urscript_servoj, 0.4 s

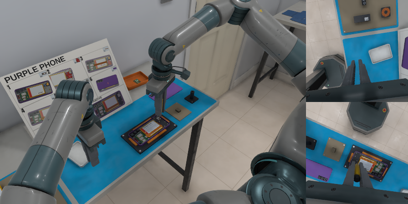R joints 115 8 -107 100 -67 74 71, 528 56 928, 1 0 -100, -24 97 0, 14. L joints 101 64 -87 115 -80 100 -39, 513 372 939, 0 0 -100, 100 -2 0, 13. Torso joints 579. Base. Camera 83 537 1545, 53 -53 -66, -70 -71 0
servoj([2.0086, 0.1432, -1.8630, 1.7403, -1.1734, 1.2913, 1.2324]) # right
rq_move(227) # right
servoj([1.7695, 1.1238, -1.5228, 2.0150, -1.3980, 1.7369, -0.6860]) # left
rq_move(230) # left
set_torso([0.579])
set_base([0.000, 0.000, 0.0000])

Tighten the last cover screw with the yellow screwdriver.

servoj([2.1138, 0.0935, -2.0146, 1.7366, -1.0532, 1.1512, 2.2616]) # right
rq_move(255) # right
servoj([1.7709, 1.1225, -1.5220, 2.0116, -1.3964, 1.7388, -0.6878]) # left
set_torso([0.578])
